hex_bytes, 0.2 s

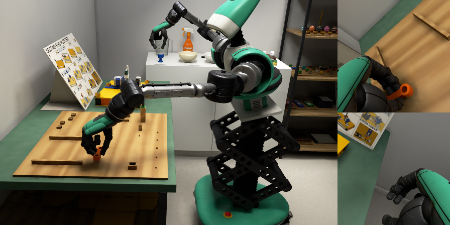R -44 326 1728, 0 100 0, -98 0 18, 26, tips 15 26 124, 23 67 126, 6 67 125, -10 41 66, -22 39 60. L -196 480 846, -1 100 0, 100 1 -5, 7, tips 15 -35 124, 23 -57 125, 6 -57 125, -10 -41 58, -22 -41 52. Base. Camera 1378, 1 38 92, 100 -3 0

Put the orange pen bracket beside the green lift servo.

800800800800800800BAC8008008008008008008008008008008008008008008007FE7FE7FC800800800FFF800800800800800800800800800800800800800800800800800800
